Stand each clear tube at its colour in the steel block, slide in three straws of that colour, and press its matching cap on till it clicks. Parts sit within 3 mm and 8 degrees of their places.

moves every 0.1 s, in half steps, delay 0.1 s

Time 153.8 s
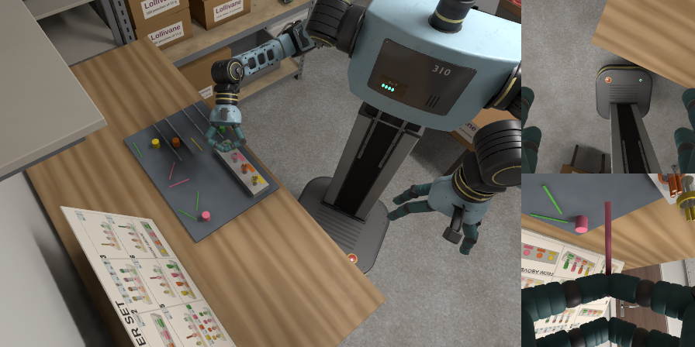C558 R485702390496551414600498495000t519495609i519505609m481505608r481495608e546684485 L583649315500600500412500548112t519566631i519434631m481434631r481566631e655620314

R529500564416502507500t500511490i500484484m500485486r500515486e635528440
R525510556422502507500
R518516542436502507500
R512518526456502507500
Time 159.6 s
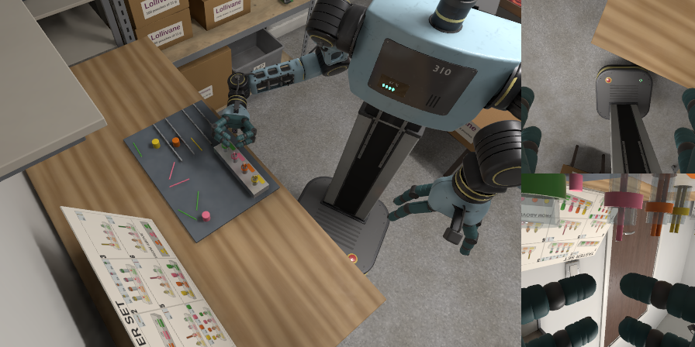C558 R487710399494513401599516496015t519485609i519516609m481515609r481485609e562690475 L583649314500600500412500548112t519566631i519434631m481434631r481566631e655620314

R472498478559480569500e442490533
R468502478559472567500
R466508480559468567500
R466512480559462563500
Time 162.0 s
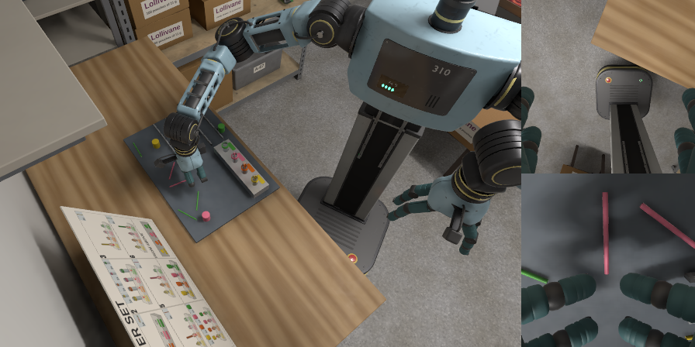C558 R458736391500600500454500589015t519485609i519516609m481515609r481485609e490666459 L583649314500600500412500548112t519566631i519434631m481434631r481566631e655620314

hold
R502510502
R502522502
R502530502
R502528502
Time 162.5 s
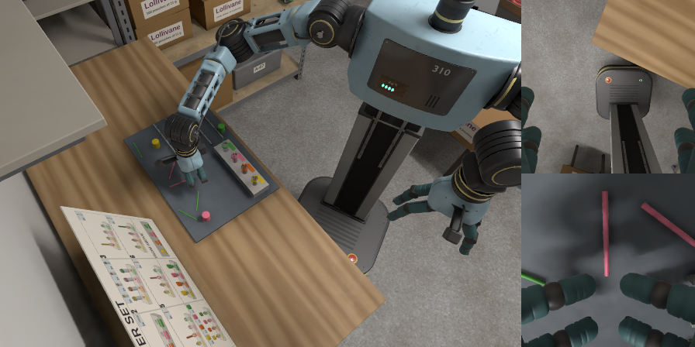C558 R457738391500600500454501589015t519485609i519516609m481515609r481485609e491667459 L583649314500600500412500548112t519566631i519434631m481434631r481566631e655620314

R504522502
R504514502
R502508502
hold
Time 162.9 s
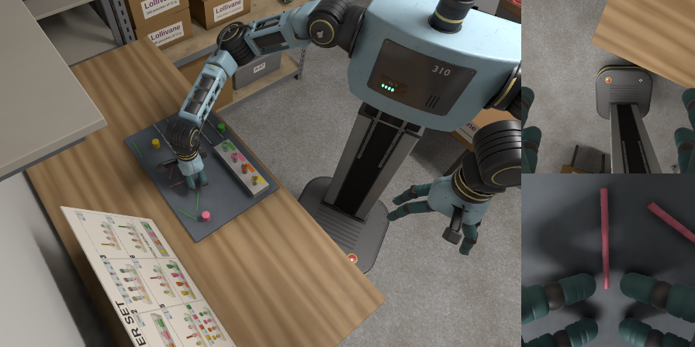C558 R458741391500600500454501589014t519485609i519515609m481515609r481485609e491669458 L583649314500600500412500548112t519566631i519434631m481434631r481566631e655620314

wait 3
R502504502m500501501
hold
hold
Rt500505500i500496500m500496500r500505500
hold
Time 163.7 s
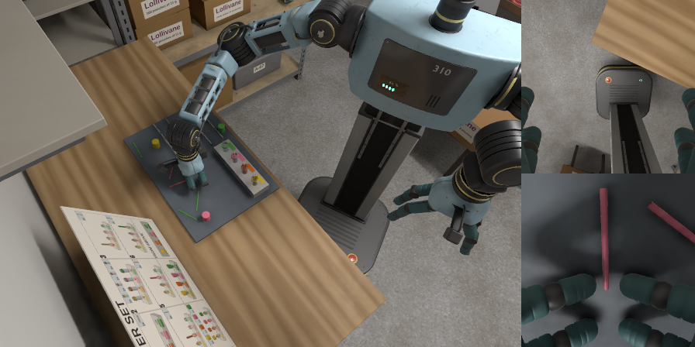C558 R458742392500600500454500589014t519485609i519515609m481515609r481485609e491669458 L583649314500600500412500548112t519566631i519434631m481434631r481566631e655620314

Ri500495500m500495500
Rt500505501i500496501m500496501r500504501
Ri500496501m500496501r500504501
Rt500504501i500496501m500496501r500504501
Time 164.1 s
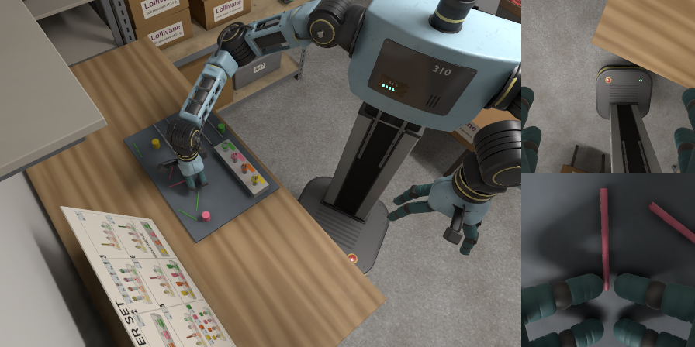C558 R458742391500600499454501589003t519491609i519511609m481510609r481490609e491669458 L583649314500600500412500548112t519566631i519434631m481434631r481566631e655620314

Rt500504500i500495500m500495500r500505500
Ri500495500m500495500
Rt500504497i500495496m500495496r500505496
Rt500502498i500497497m500497497r500503497
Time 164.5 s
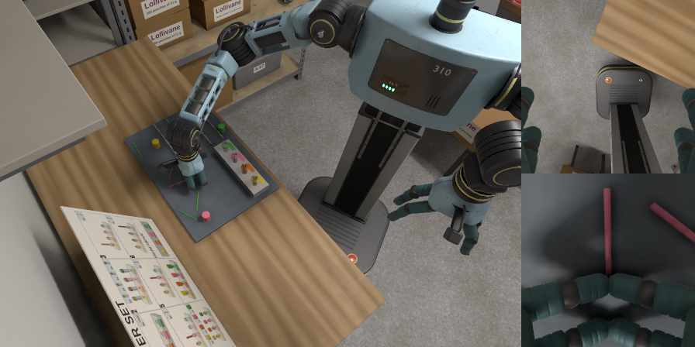C558 R458742391500600499454501589000t519495609i519506609m481506609r481493609e491669458 L583649314500600500412500548112t519566631i519434631m481434631r481566631e655620314

R502502502t500503498i500497497m500496497r500504497
R502496502i500497499
R504480500502504500500
R506460498502508500500
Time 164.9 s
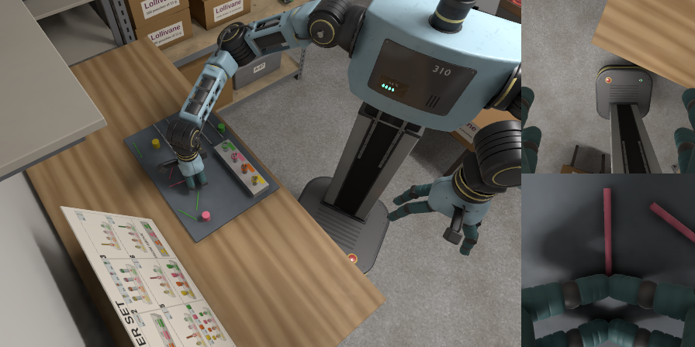C558 R458742391500600500454500589000t519495608i519506608m481506608r481494608e491669458 L583649314500600500412500548112t519566631i519434631m481434631r481566631e655620314

R516442488500526500500
R530432476500552500500t500503498i500495497m500495497r500505497e498500496
R540434464500576500500e504516484
R544442457500590500500i500494496m500494496r500506496
